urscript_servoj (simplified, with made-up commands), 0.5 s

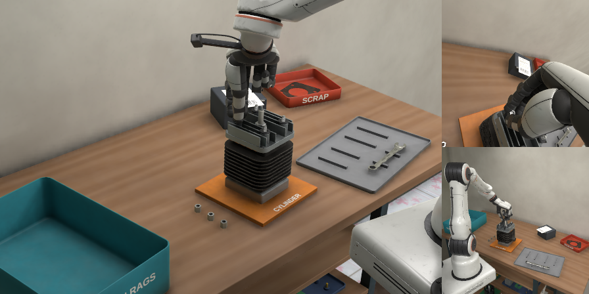R joints -38 4 118 -61 60 78, 529 226 205, 1 1 -100, 88 -48 0, 1, tips 21 54 177, 34 75 179, 9 77 177, -14 58 86, -30 57 77. Torso joints 508. Base. Camera -661 964 904, 75 -44 -49, -49 -87 2
servoj([-0.6659, 0.0658, 2.0583, -1.0634, 1.0399, 1.3623])
rq_move(254)
set_thumb([0.021, 0.054, 0.177])
set_index([0.034, 0.075, 0.179])
set_middle([0.009, 0.077, 0.177])
set_ring([-0.014, 0.058, 0.086])
set_little([-0.030, 0.057, 0.077])
set_torso([0.508])
set_base([0.000, 0.000, 0.0000])

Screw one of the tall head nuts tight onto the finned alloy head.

servoj([-0.6783, 0.4216, 1.5899, -1.1053, 1.8785, 1.7195])
rq_move(255)
set_thumb([0.022, 0.066, 0.173])
set_index([0.032, 0.068, 0.176])
set_middle([0.009, 0.073, 0.176])
set_ring([-0.015, 0.059, 0.081])
set_little([-0.030, 0.059, 0.073])
set_base([0.000, 0.000, -0.0001])
